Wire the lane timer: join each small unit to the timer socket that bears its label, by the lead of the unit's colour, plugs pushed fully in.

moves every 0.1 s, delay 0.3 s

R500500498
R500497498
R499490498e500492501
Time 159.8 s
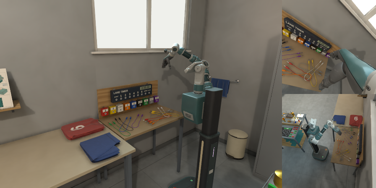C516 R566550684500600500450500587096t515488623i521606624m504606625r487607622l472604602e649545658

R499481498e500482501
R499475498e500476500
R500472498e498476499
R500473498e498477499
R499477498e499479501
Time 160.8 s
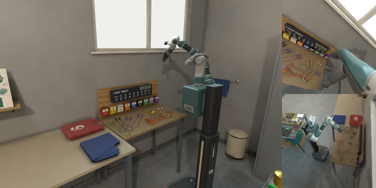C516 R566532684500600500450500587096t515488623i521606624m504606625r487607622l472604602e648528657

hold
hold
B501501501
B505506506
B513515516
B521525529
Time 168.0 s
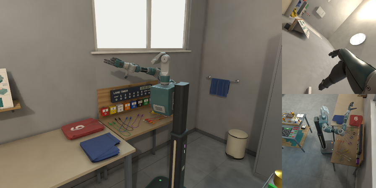C516 R426536635408471528474489404096t515488623i524605624m506606625r490540566l479539560e545569687

R510546479534480511500e498533504
R516546480533479513500e497532502
R520550482531478514500e500532502
R524551484529477515500
R527553486527476514500
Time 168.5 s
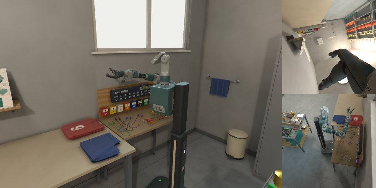C516 R430559623416453473502549413096t515488623i524605624m506606625r490540566l479539560e544585689

R528555489526475512500e498524498
R528557493526475509500e496521497
R524560499529477503500e492513496
R518563506532481495500e487504495
R510563513536488486500e482493494
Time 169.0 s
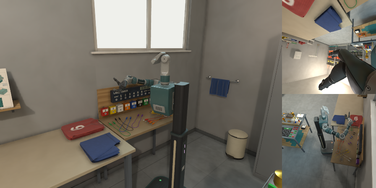C516 R445587616450463422516585450096t515488623i524605624m506606625r490540566l479539560e543598689

R502561521539497478500e479484493
R498555525540507472500e475475491
R500547525538514470500
R506539522534516471500
R513533518528516474500e481473489
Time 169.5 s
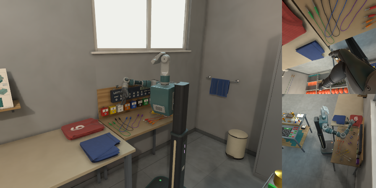C516 R450622625464529412546588511096t515488623i524605624m506606625r490540566l479539560e535594685

R517529515523515477500e486473490
R520524514521514480500e487477490
R521520515519514482500e488480490
R521516516518513484500e489481490
R520513518518513485500e490482490
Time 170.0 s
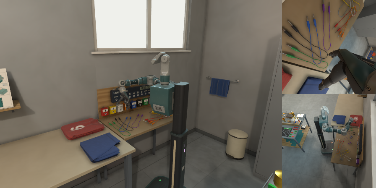C516 R457641636469580449583549527096t515488623i524605624m506606625r490540566l479539560e526581680

R519510519518512487500e491483490
R518506519517511489500e493484491
R518504518516511490500e494487492
R517502518515510491500e495489493
R515500517513509492500e495490493
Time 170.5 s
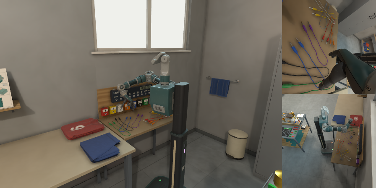C516 R467649648484597483597519517096t515488623i524605624m506606625r490540566l479539560e522571675

R513499515512508494500e496491494
R511498513511507495500e497492495
R510498511509506495500e497494495
R508497509508505496500e498495496
R506498506506504498500e498496497
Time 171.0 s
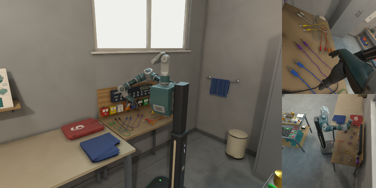C516 R475649658495600507600505503096t515488623i524605624m506606625r490540566l479539560e520566672

R505498504504502498500
R503499502503501499500
hold
hold
hold
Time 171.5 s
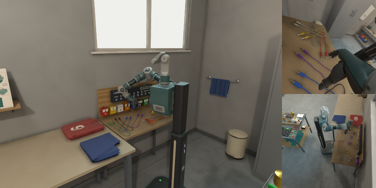C516 R478648662500599517600500497096t515488623i524605624m506606625r490540566l479539560e520563671

hold
hold
R501499497
hold
R500499497
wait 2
R498510503t500503501i500494501m500497500
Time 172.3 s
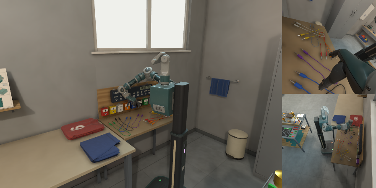C516 R478648662500598518600500497096t515488623i524605624m506606625r490540566l479539560e520563671

R494521507t500508501i500489501m500492500
R490533512t500512501i500486501m500488500
R487540515500500500500t500511500i500488500m500488500e487537500
R487544516t500511500i500489500m500488500e489544501
R488544515t500512500i500489500m500488500e493550502
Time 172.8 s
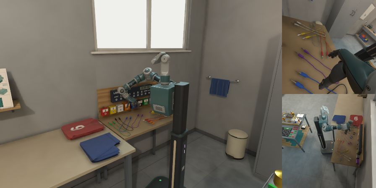C516 R477654664500598517600500497091t515493624i524597626m506601625r490540566l479539560e517569671

R491537511t500514500i500489500m500488500
R495529507t500512500i500489500m500488500
R497514502t500511500i500488500m500488500
R499505500t500510500i500494500m500488500
Rt500509500i500495500m501495500
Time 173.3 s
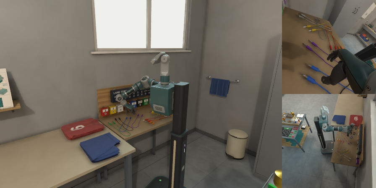C516 R470675672501599517600499497053t515512624i524579626m506582625r490540566l479539560e513589670

Rt500503500m501496500
Rt500503500m500498500
Rt500503499i500497499m500496499
R501500500t500501500i500499500m500499500
R502505505500501500500e503509502
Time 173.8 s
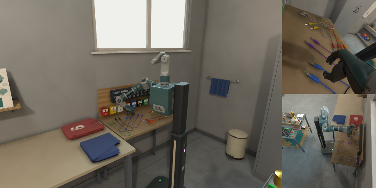C516 R470678673500598517600500497030t515524624i524569626m507569625r490540566l479539560e512590670

R503510512i500501500e505517504
R504515515500501500500e504519503
R503517513500501500500
R502517508500501500500
R501515503500501500500
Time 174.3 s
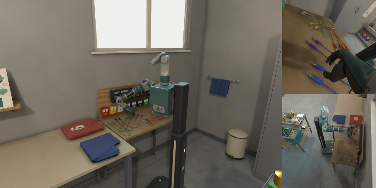C516 R471681677501599517600500496028t515525624i524568625m507568625r490540566l479539560e514595671

R500511500
R500507499
R500506499
hold
hold
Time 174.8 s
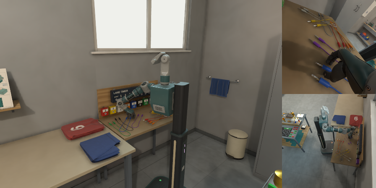C516 R471687680501599517600499495028t515525624i524568625m507568624r490540566l479539560e513599670

R500502498t500504500i500496500m500497501
R501500498500500500500
R501499497t500501500i500499500m500499501
R501500496501499501500t500507498i499497499m499497499l500500499
R500503496t501515496i499494498m499494498r500500497l501500497
R501505497t502520494i499491498m499491497
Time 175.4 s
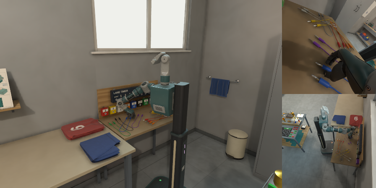C516 R472687680502599516600499495022t515528624i524565625m507566625r490540566l479539560e514599671

R500505498m500494498r500500497
Rt501511496i499493498m500494499r500500497l501500497
Rt501510497m500495500
Rt500507498i499494498m500496500r500500497
Rt500505498i499496499m500498500r500500497l500500498
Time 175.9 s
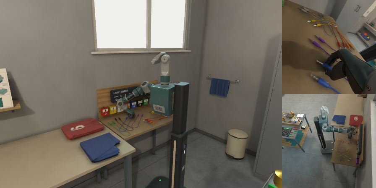C516 R472688679501599517600500496010t516537622i523562624m506562623r490540562l479539556e514599670

Rt500502500i500498500m500499501l500500498
R500502499t500501500i500499500m500500501
R500493499500500500500t500501500i500499500r500500501l500500501
R501485498t500501500i500500499m500501500
R505485498t500500499
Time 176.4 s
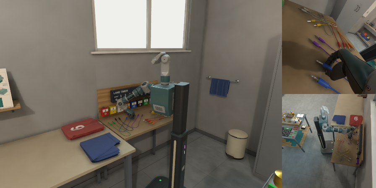C516 R472688679501599517600500496011t516536623i523562625m506562623r490539559l479539553e514599671

R508493497500501501500
R506506498
R502515499t500501500
R500514499i500500501
R500508498
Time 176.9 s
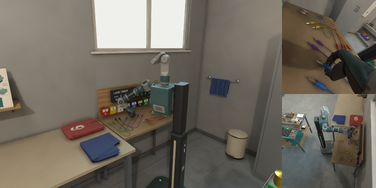C516 R474684679500599517600500495013t516534622i523562624m506563623r491539560l479539554e516596673

hold
Rt500501500
hold
hold
R501493498t500502500i499499499
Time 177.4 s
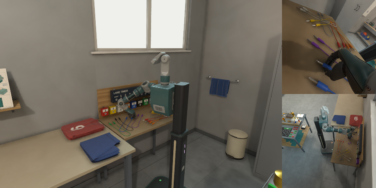C516 R474688679501599517600500495013t516535623i524563625m507563623r491539560l479539554e516599672

R501485498
R503485499
R507494498
R506506498
R503514499t500502499i500499500
R500514499
R500508499
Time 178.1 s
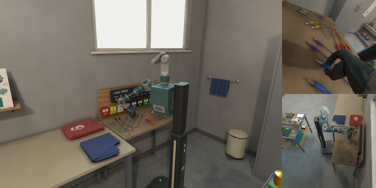C516 R475684679501599516600500495013t516535623i523563624m506563623r491539560l479539554e518596674

R500504498i501498499
hold
hold
Rm500499501
hold
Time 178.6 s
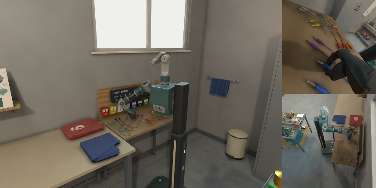C516 R476688679501599517600500495012t516536622i523563624m507563622r491539560l479539554e517598673

R501498498i499498500
R501488499t500501500
R502484499500501500500
R506488498501502500500
R507500497501502500500t500502499
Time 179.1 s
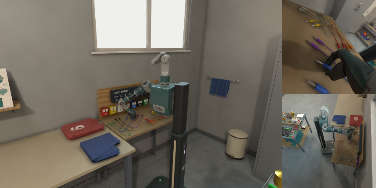C516 R476687679501599516600500495013t516535623i524563624m507563623r491539560l479539554e517597674

R505512498
R502515498
R500511499
R500504499
R500504499
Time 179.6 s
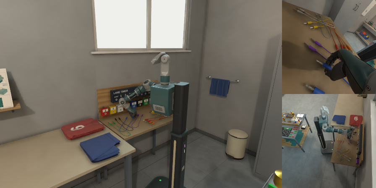C516 R478687679501599517600500493013t516535622i523562624m507563624r491539560l479539554e519598675

hold
Rm499500501
Ri500499500
Rt500503500
Rm500500501
R500503498500500499500t500501500m500502502r499501505l500500505
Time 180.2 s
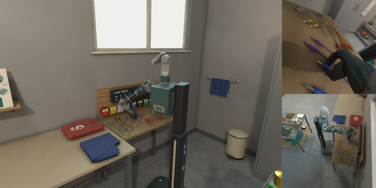C516 R478688679501599517600500493013t515535622i523562625m506563622r491539560l479539554e518598675

R501501498500500498500t501508498i499496499m500498501r499501503l500500503
R501501498500500497500t501514495i499493497m500495499r500502499l500501499
R501501498500500497500i499493498r500500497l501501497
R501502498i499492498m500495499r500500497
Rr500501497l501501498
Rr500501497l500501498
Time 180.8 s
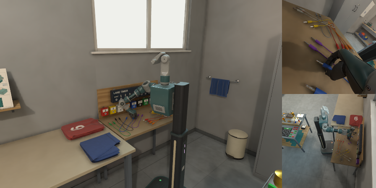C516 R478688679504598517600497493010t516537622i523562624m506562623r490541562l478540556e517599674

Rt501513495i499491497m500494498l500500498
Rt501514495r500501498l500501498
hold
hold
R501498498m499494498r499501499
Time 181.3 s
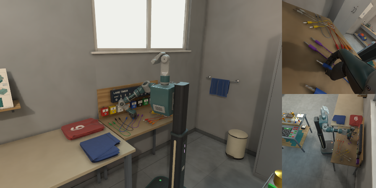C516 R478688679505598517600496493010t516537622i523561625m507562623r490542557l478542551e517599673

R501492498
R500483499t500511496i499493498m499495498
R500476499t500508498i500495499m500497499r500501499
R501472499501496501500
R502470500502491503500
R505464506503488505500t501510497i499494498m500495498e517466511
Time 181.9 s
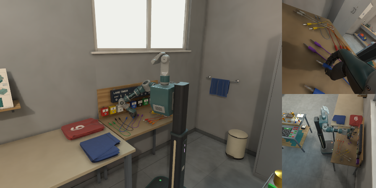C516 R478682679505598517600496493010t515537623i523562625m506562624r490543556l478542551e518595675

R509458512503485507500
R514458520503484507500t501511496
R518465527503484507500t501510497
R521476536502484507500
R522487541502484507500
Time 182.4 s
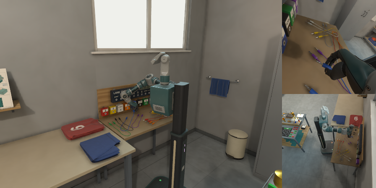C516 R481663684491597521599505515010t515536623i523561625m506562624r490543556l478542551e529578682

R521501543502484507500
R518513542501484508500e546516515
R513525538501485508500t501511496m499494498e544531514
R508533532501485508500t502513496i499493498m499493498
R502533522500486507500t502515495i499492498m499492497
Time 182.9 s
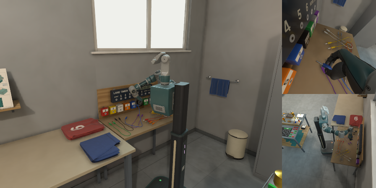C516 R490659705473594518589517543010t515536623i523561625m506562624r490543556l478542551e553575690

R498526513500489505500t502516494
R498515505500494503500t502517494i499491497
Rt501514495i499492497m500493497
Rt501511497i499493498m500494498
hold
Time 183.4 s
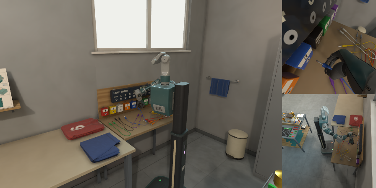C516 R491673716460591511575526561010t516537623i524561625m506561624r490543556l478542551e563585693

Ri499494498
Rt501512496
hold
hold
R495500503501499501500
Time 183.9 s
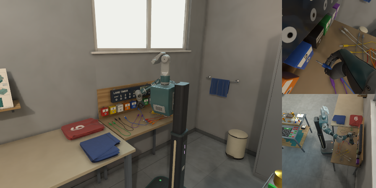C516 R491673716460591511575526561010t515536624i524561625m506561624r490543556l478542551e563585693

R490500506502498501500
R489500507
R491500506501498500500
R494499504
R496498503
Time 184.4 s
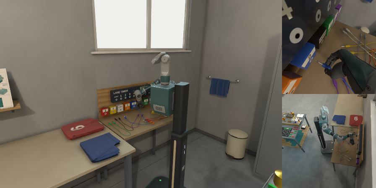C516 R488673718459590511574526562010t515536624i524561625m506561624r490543556l478542551e561585693

R497498503501500501500
R497499503
hold
hold
hold
